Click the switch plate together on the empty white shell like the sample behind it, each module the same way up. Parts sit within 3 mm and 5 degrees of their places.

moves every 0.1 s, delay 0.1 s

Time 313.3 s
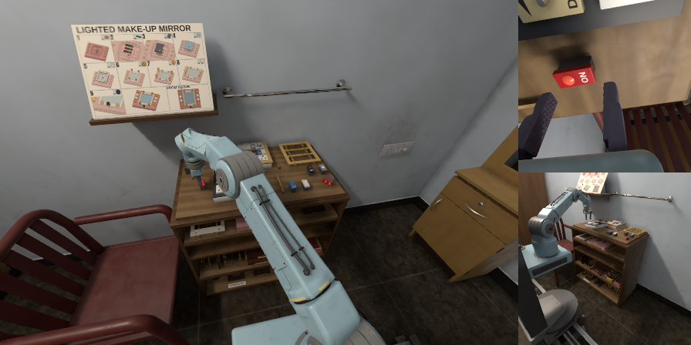C540 R439647405500600500521500402053e489580343 E489540

hold
hold
hold
hold
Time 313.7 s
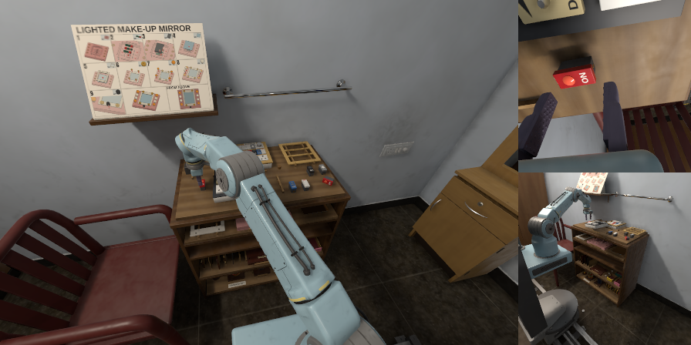C540 R439647405500600500520500402053e489579343 E489540

hold
R499505506
R498510510
R499512508500501500500
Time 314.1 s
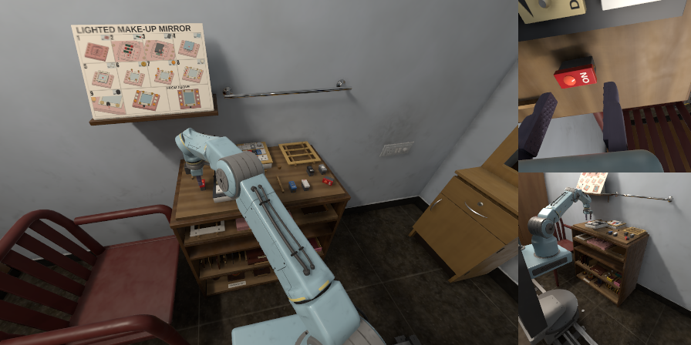C540 R439648407500600500520500402053e488583344 E489540

R500510502
R500510500
R500512501
R500508501
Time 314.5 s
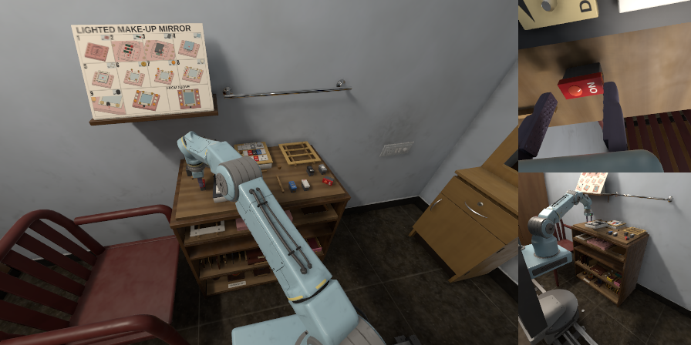C540 R439653408500600500520500402053e487586345 E489540

hold
hold
R500499501500500500482
hold
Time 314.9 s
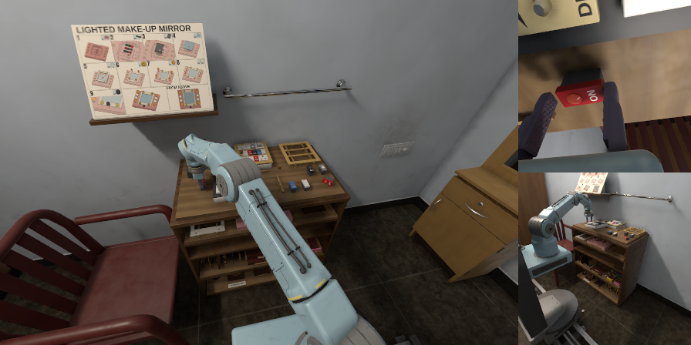C540 R439654408500600500520500402053e487587345 E489540

R500500500
hold
hold
hold
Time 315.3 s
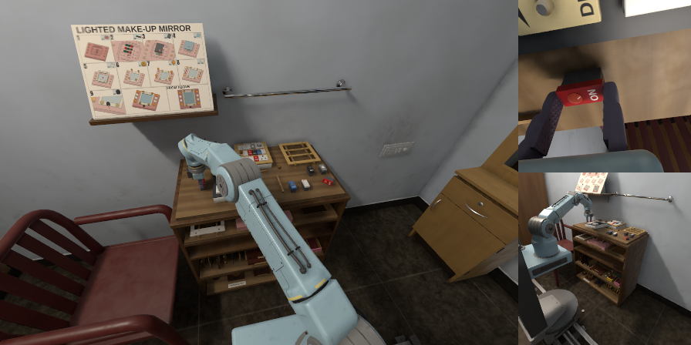C540 R439654409500600500520500402044e487587345 E489540

hold
hold
R502496500
R507490500
R519486500
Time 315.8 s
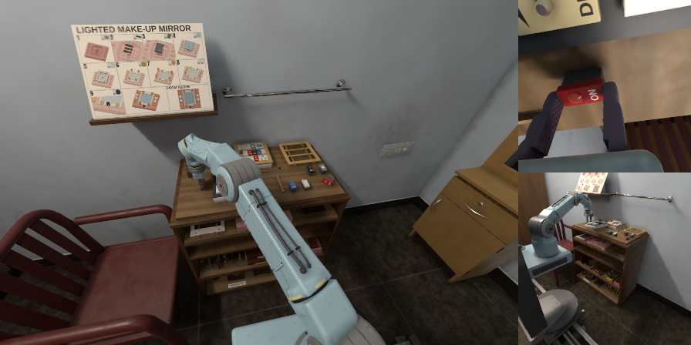C540 R439653408500600500520500402044e488584345 E489540

R532486499
R541485499
R546484499
R548484499
